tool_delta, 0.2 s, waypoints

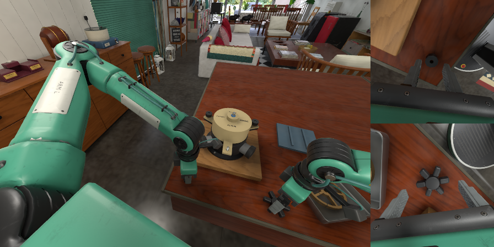R 307 473 182, 0 100 0, -83 0 -56, 100. L 8 483 269, 0 100 0, 4 0 -100, 42. Base. Camera 558, 0 67 75, 100 0 0

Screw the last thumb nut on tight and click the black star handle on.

R499500521500500500500 L499500516 B500500500
